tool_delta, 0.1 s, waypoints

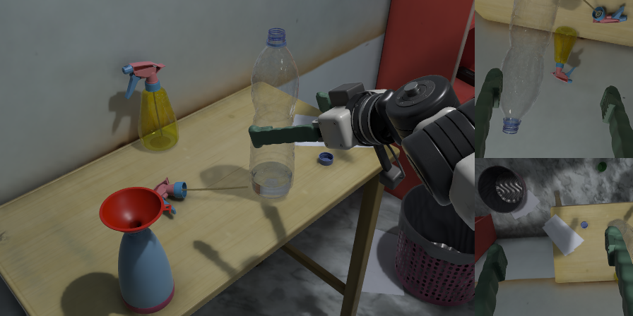R 380 181 834, 0 100 0, -66 0 -75, 124. L 78 421 641, -53 46 72, -79 5 -61, 124. Camera 1369, -1 61 79, 100 2 0

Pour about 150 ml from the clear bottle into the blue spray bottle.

R500500500 L529471533504469504500
